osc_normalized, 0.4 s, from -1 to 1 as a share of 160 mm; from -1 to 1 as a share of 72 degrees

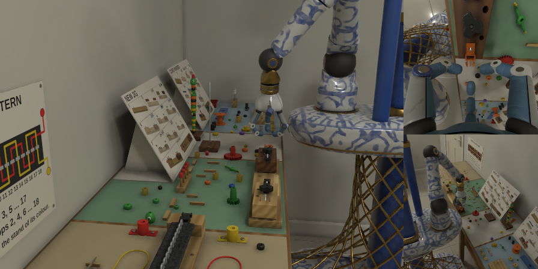R 300 187 106, 0 -15 -99, 89 -46 7, 35, tips 0 -26 133, 22 13 132, -22 13 133. Base. Camera 300 1599 503, 15 -95 -27, -99 -15 -1

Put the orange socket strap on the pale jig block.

[-0.001, 0.002, 0.005, 0.006, -0.001, 0.000, 0.50, 0.000, 0.000, 0.000, 0.000, 0.000, 0.000, 0.000, 0.000, 0.000, 0.000, 0.000, 0.000]
